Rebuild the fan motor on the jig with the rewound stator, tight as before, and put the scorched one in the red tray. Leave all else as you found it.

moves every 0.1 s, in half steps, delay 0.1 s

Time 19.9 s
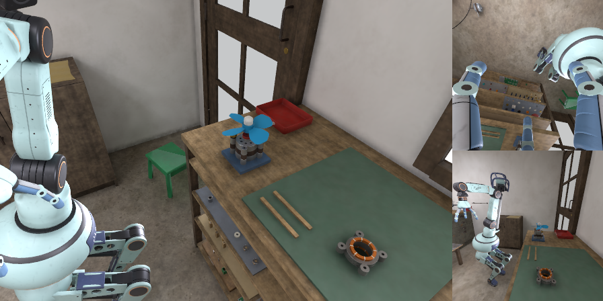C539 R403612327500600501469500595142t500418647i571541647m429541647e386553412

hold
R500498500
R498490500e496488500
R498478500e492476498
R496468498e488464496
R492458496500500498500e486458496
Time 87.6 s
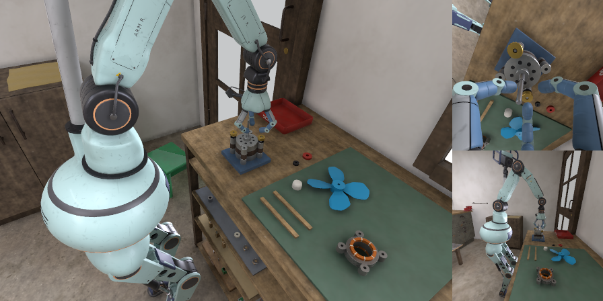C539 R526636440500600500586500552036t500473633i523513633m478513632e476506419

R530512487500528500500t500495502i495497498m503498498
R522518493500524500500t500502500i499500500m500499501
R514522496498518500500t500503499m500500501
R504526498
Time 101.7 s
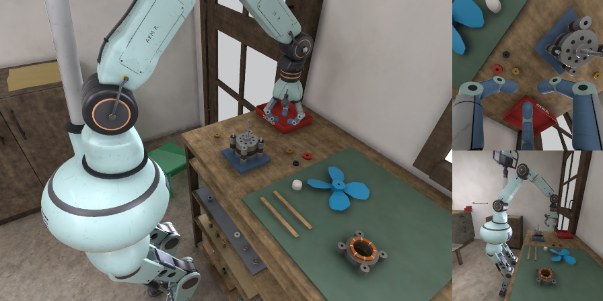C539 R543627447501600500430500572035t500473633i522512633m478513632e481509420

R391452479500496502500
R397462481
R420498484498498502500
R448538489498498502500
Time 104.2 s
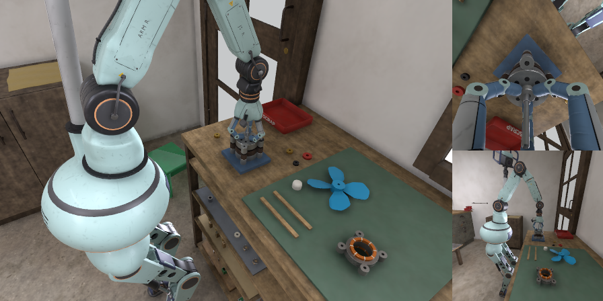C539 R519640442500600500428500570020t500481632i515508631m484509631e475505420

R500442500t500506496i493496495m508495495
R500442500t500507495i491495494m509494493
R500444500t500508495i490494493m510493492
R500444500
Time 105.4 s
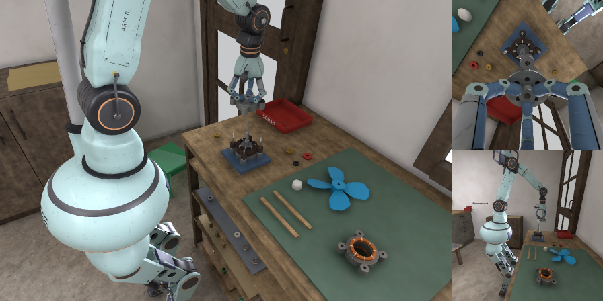C539 R518617464500600499428501570020t500481632i515508631m484509631e464501421

R495536616
R495544606
R496554582
R499568552
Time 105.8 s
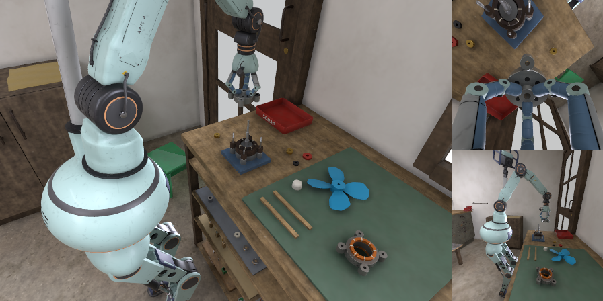C539 R516626486500600499428501570020t500481632i515508631m484509631e471509435

R501574526
R500572508
R498570500
R500568498i491493493m510492492
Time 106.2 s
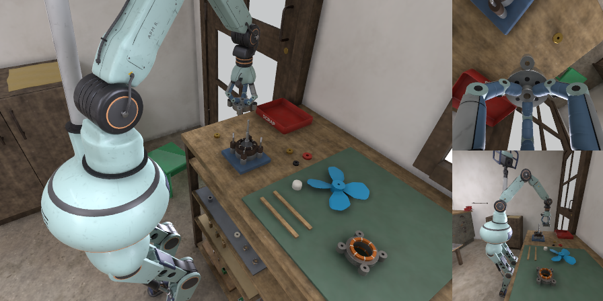C539 R516642489500600499428500570020t500481632i515508631m484509631e477517443

R500568500
R500566500
R500560500
R500550498
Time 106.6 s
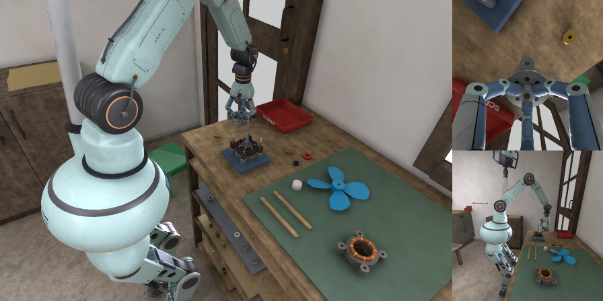C539 R516655489500600499428500570020t500481632i515508631m484508631e482525448

R500534498
R500518500
R500506500
R500504500
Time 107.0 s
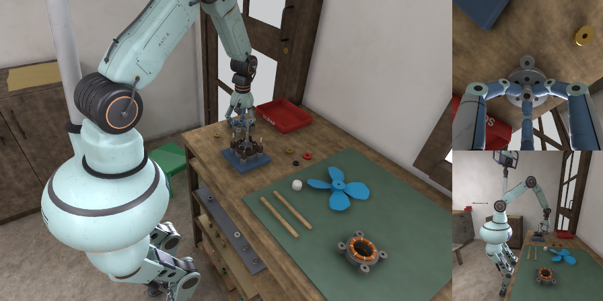C539 R516662489500600500428500570020t500481632i515508631m484508631e484528450

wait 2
R500502500t500506497i493495496m508494495
Rt500502499i498498499m503498499
Rt500499500i501500500m499500500
Rt500497500i503502500m497502500
Rt500496500i503502500m496502500
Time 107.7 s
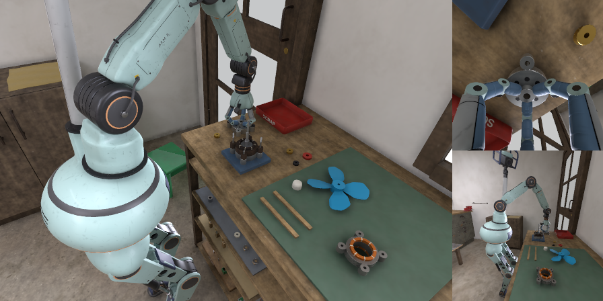C539 R516662489500600500428500570024t500479632i517509631m482509631e484529450

Ri503502500
Rt500498500
Ri502502501m499501501
R500496500t500499501m499501501
R500474500
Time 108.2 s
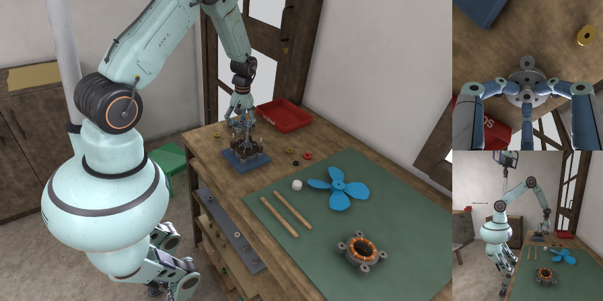C539 R516662489500600500428500570030t500476632i520511631m480511632e484528450

R500446498i501501501m499501501
R500412494
R500392486
R501396458
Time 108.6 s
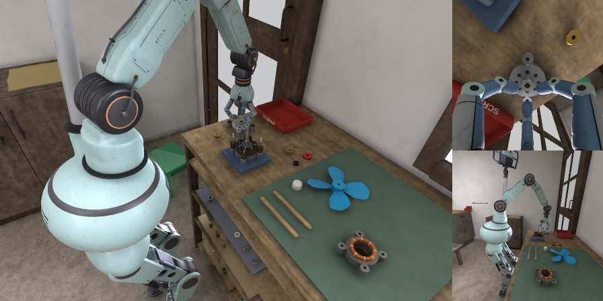C539 R516645488501600500428500570032t500476633i521512632m479512633e478518443

R502410426
R503430404
R505442390
R505448386
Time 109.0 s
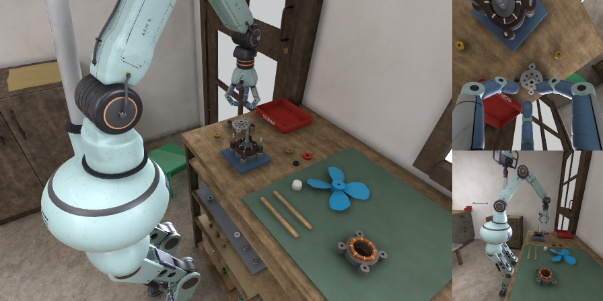C539 R517630472501600500428500570032t500476633i521512632m479512633e470505427

R505452386
R505464388
R503484398
R502522436
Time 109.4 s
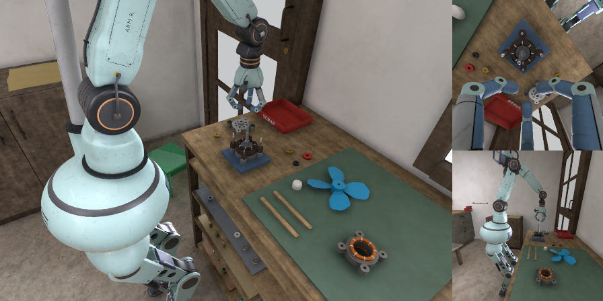C539 R518621445500600501428500570032t500476633i521512632m479512633e463499414

R503558474
R504576496
R502576500
R500566500
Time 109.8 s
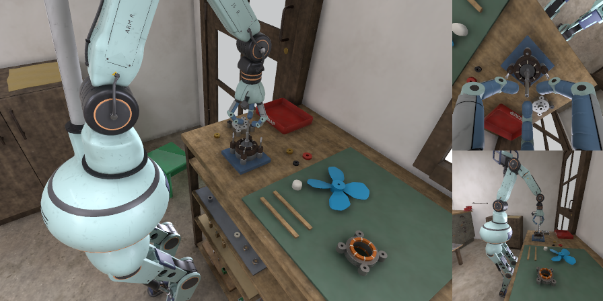C539 R519635442500600500428500570032t500476633i521512632m479512633e471503418

R498552498
R500530500
R500510500
hold
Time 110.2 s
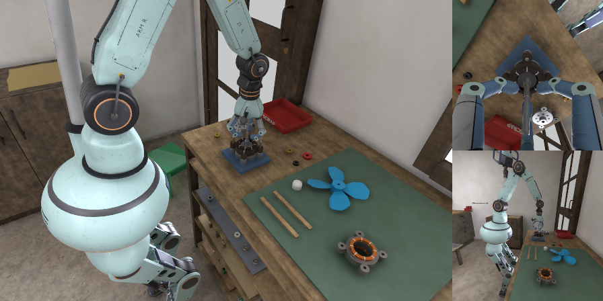C539 R519642442500600500428500570032t500476633i521512632m479512633e476506421

hold
hold
Rt500506500i496498500m505498500
hold
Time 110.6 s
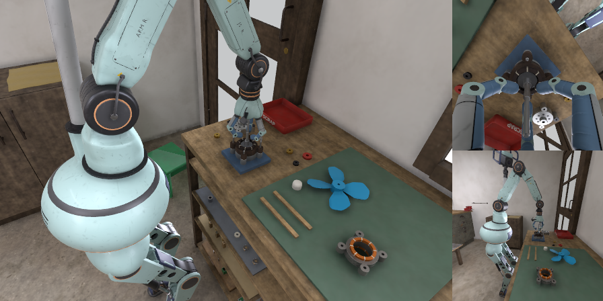C539 R519642442500600500428500570030t500477633i520512633m479511633e476506420

Ri496498500m505498500
Rt500503500i496497500m505497500
Rt500503500i496497500m505497500
Rt500503500i496497500m505497500
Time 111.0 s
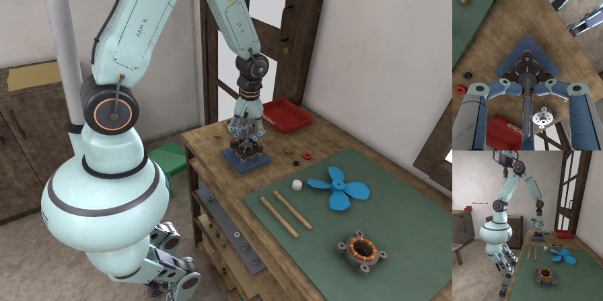C539 R519642442500600500428500570016t500483633i515508633m487508633e476506420

Rt500504500i495498500m505497500
Rt500504500i495498500m505497500
Rt500504500i495498500m505497500
Rt500505500i496497500m505497500
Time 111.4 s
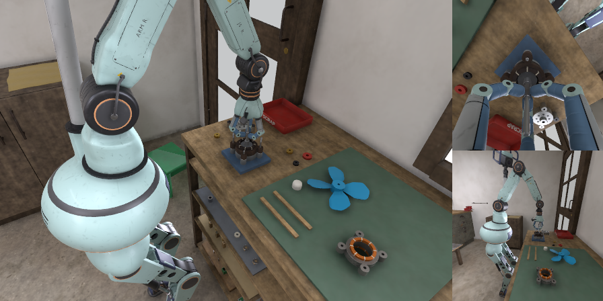C539 R519642442500600500428500570007t500487633i510506633m491505634e476506420

Rt500500499i499499499m502499498
Rt500504496i494496494m507496493
Rt500509493i488493489m513493488
Rt500512491i485491486m515491486
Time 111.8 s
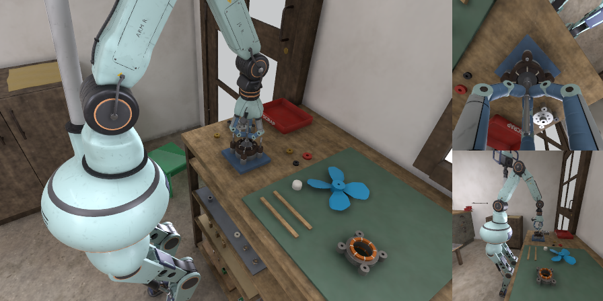C539 R519642442500600500428500570004t500488632i509505632m493505632e476506421

R500494500t500511492i485492488
R500478500
R500458500m514491488
R500444500
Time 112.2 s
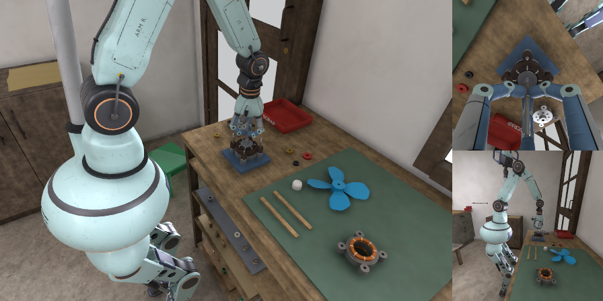C539 R519638442500600500428500570004t500489632i509505632m492505632e473504419

R500432500
R500422500
R500418506
R499434542
